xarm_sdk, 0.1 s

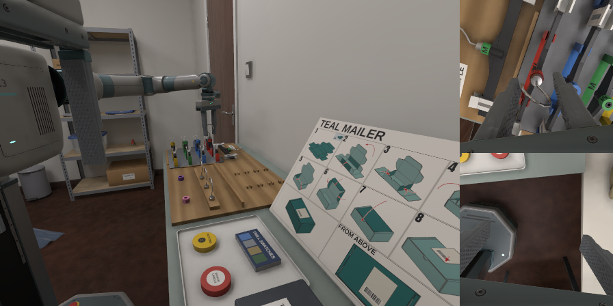R 456 -392 277, 0 0 -100, 0 -100 0, 128. L 566 535 128, 0 0 -100, -73 -68 0, 47. Base. Camera 612 -589 352, 5 96 -29, 100 -6 -3
right.set_servo_cartesian([456.5, -391.9, 277.0, -179.9, 0.1, 0.0])
right.set_gripper_position(850)
left.set_servo_cartesian([566.4, 534.5, 128.0, -179.9, -0.2, -47.3])
left.set_gripper_position(314)
base.move(0.0, 0.0, 0.0)

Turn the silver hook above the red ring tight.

right.set_servo_cartesian([456.5, -392.0, 276.9, -179.9, 0.2, 0.0])
left.set_servo_cartesian([566.4, 534.6, 127.8, -180.0, -0.2, -47.3])
left.set_gripper_position(49)
base.move(0.0, -0.1, 0.0)
